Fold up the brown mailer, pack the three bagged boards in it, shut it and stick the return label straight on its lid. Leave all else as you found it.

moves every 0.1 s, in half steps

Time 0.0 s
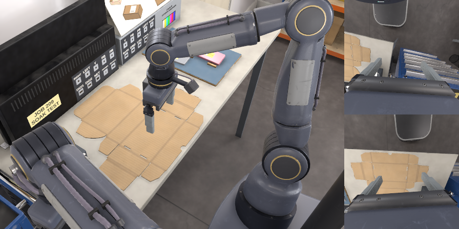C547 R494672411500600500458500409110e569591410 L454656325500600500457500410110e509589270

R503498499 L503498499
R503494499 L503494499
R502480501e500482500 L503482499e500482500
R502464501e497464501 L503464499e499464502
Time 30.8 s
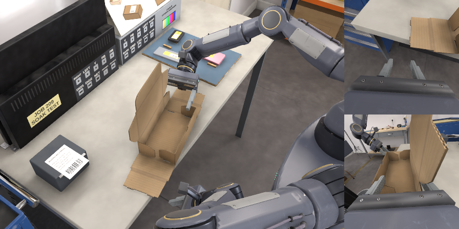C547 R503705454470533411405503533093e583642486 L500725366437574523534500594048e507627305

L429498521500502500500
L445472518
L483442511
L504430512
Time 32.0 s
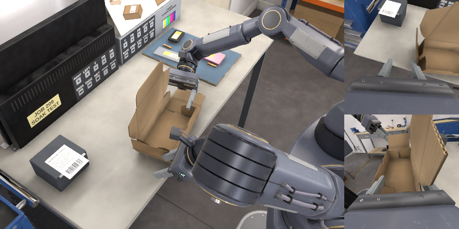C547 R503705454470533411406502533093e583642486 L495694386437574523535500594051e521593320

L520488558500500500496
L506492555
L489492554502500501495
L477504553
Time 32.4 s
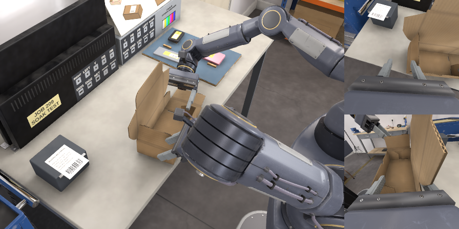C547 R503705454470533411405503533093e583642486 L496692399437574523535500594051e517595330

L467518550500500500500
L462530548501500498503
L459534543499500497505
L462538540499500497500
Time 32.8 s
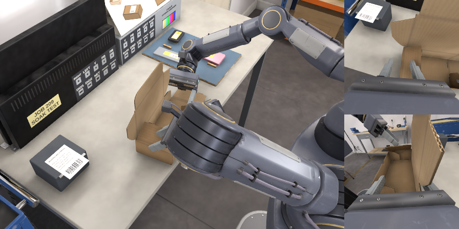C547 R503705454470533411406503533093e583642486 L489696408438575523535500594047e511602337

L468540535499500496494
L479540524498500493500
L486542514496500492486
L494546506498500495500
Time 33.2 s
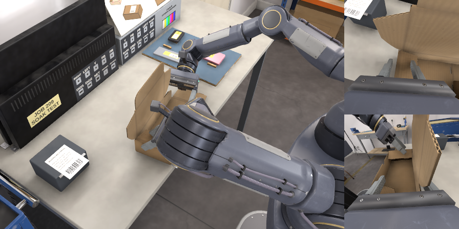C547 R503705453470533411406503533093e583642486 L484705415442579522536500593042e507609343

L494544498498500495490e483536507
L499536491498500495500e485530499
L500528489
L499514491499498497500
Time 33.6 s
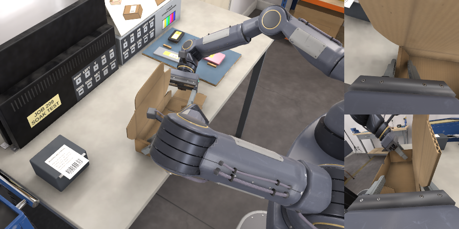C547 R503705453470533410406503533093e583642486 L483712415445580522536500593032e505615343

hold
L501500498
hold
L498500499
L485500505
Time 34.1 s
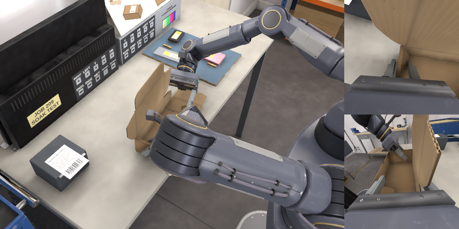C547 R503705453470533410406503533093e583642486 L482713414445581521535500594033e504615343

L473500510499502502479
L480500503499508502500
L492500493500512500500
hold
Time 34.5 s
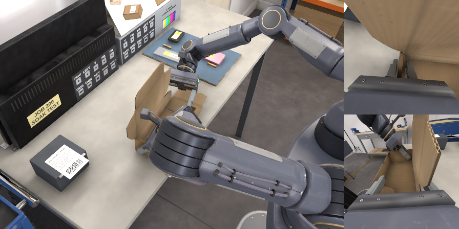C547 R503705453470533410405503533093e583642486 L479714415446581524540500592017e504615342

L499500496500504500500
hold
L501500498499500502494
L501500498499498502494
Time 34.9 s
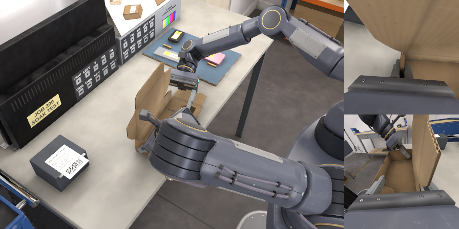C547 R503705454470533410405503532093e583642486 L478714414447581525541500591009e504615341

L503500499500500500500
hold
L503498499
L503496499
L500494500
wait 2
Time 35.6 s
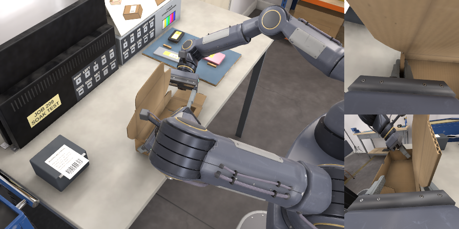C547 R503705454470533410405502532093e583642486 L478713414446581524541500591009e505615341

hold
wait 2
L500502500
L500508500
L503512499
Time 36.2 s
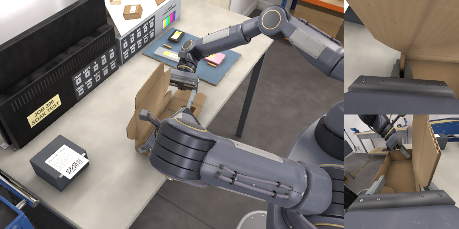C547 R503705453470533410405502532093e583642486 L478714414447581524541500591009e504615341

L503514499
L503522499
L503530499
L503538499
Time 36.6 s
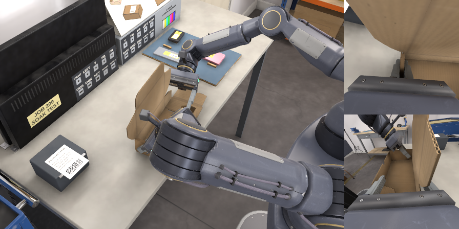C547 R503705453470533411405502532093e583642486 L478714414446580525541500591009e504615341

R503520499 L503544499
L503542499499500497509
L503536499
L503522499
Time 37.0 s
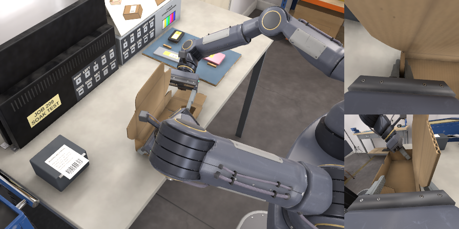C547 R503705453470533410405502532093e583642486 L478715414448582524541500591009e504616342

L500500500
L500494500
R502518501
R502516501 L500498500502500505500
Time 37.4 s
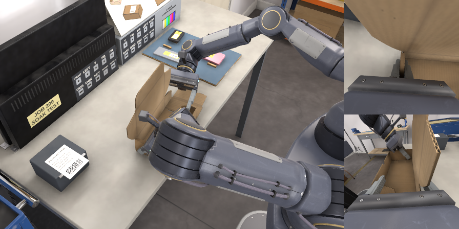C547 R503705453470533410405503532093e583642486 L479715414448582524541500591009e504616342

hold
hold
L500506500
L500512500
R502518501 L500520500
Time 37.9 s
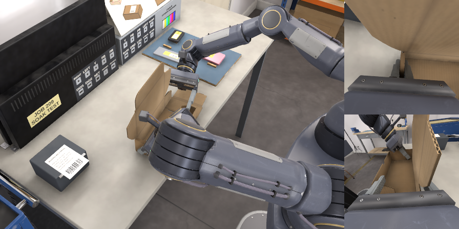C547 R503705453470533411405502532093e583642486 L478715414448582524541500591009e504616342

L500526500
R503520499 L500532500
L500536500
hold
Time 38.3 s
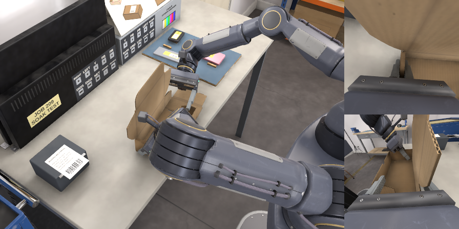C547 R503705453470533411405502532093e583642486 L479716414450584523541500591009e504616342

L497532501
hold
hold
L496534499503500510504
L494536498
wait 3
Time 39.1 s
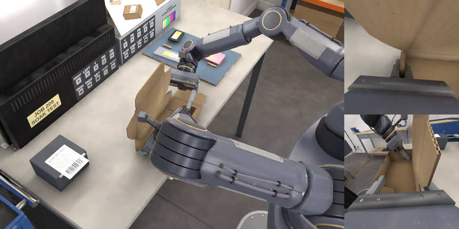C547 R504705453470533411406502533093e583642486 L479716414450584523542500591009e504616342

L497536497505498510500
hold
hold
L504518489504492508509
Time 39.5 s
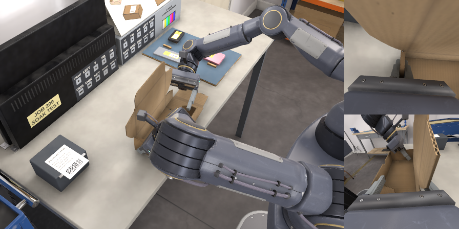C547 R504705454469533411406502533094e583642487 L478716416450583525545500589009e504616343

L506502489504492508517
L503492492
L499486497
R502518501 L501490498504498508500
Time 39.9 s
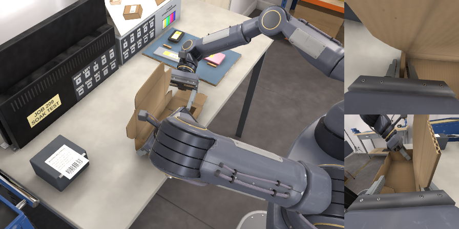C547 R504705453470533410405503532094e583642486 L479715414449583524542500591026e505615342

hold
hold
hold
L500500500
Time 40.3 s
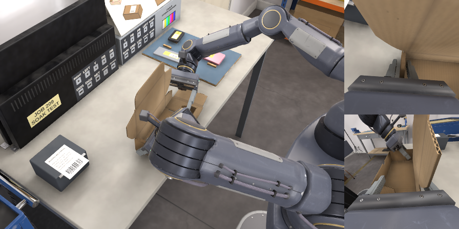C547 R504705453470533410405503532094e583642486 L478714414447581524541500591026e504615341

hold
hold
hold
hold
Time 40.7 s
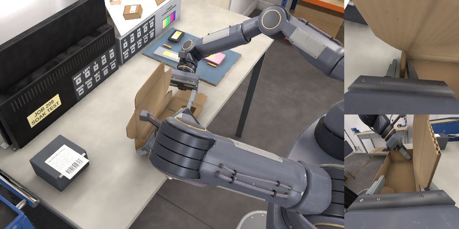C547 R504705453470533410405503532094e583642486 L478714414447581524541500591026e504615341

L502498501500502500486
L501496503
hold
hold
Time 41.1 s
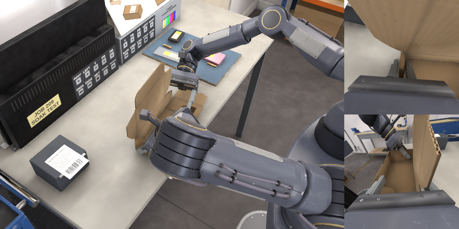C547 R504705453470533410405503532094e583642486 L479714415447581525542500591013e505615341

L501506498
L501512498
L499518497
L499520496
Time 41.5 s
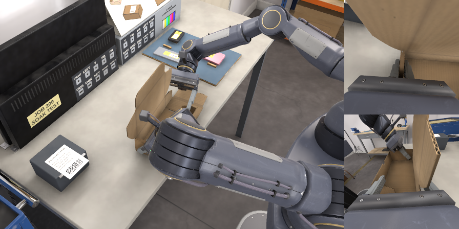C547 R504705453470533410405503532093e583642486 L479715415448581525542499591012e504616342

L499518496
hold
hold
L497514497
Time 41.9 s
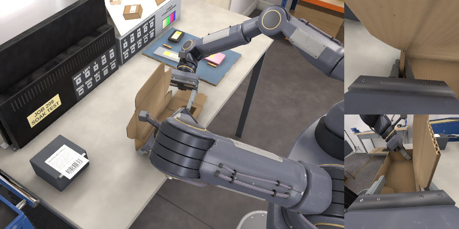C547 R504705453470533410405503532093e583642486 L479716415449583524542499591012e504616342

L497514497502500507497
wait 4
L497512497502500507497
hold
hold
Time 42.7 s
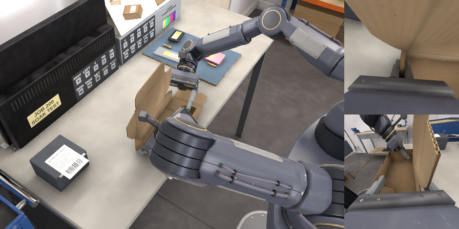C547 R504705453470533410405503532093e583642486 L479716415449583524542499591010e504616342

hold
L496512499502502507495
L496512499502502507495
hold
hold
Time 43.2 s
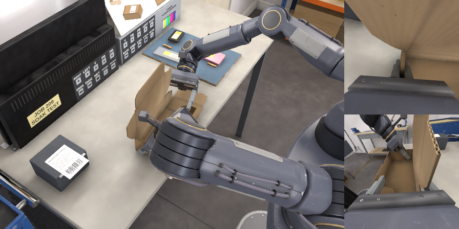C547 R504705453470533410405503532093e583642486 L479716415449583524542500591009e504616342

hold
L498512499502502507509
L498514499
L498518499
L496524499
L496530499
L497536497
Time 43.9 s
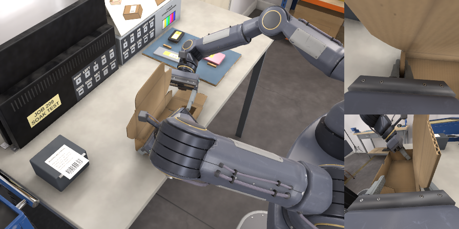C547 R504705453470533410405503532093e583642486 L479716415449583524542500591009e504616342

L497542497
R500520500 L495544496
L495544496505500510509
hold
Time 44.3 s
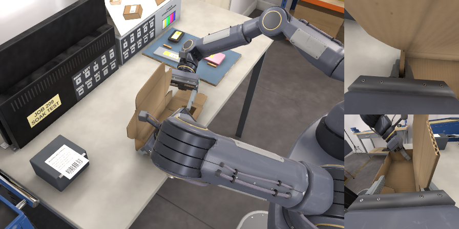C547 R504705453470533411405502532093e583642486 L479716415449583524543501590011e504616343

hold
hold
hold
hold
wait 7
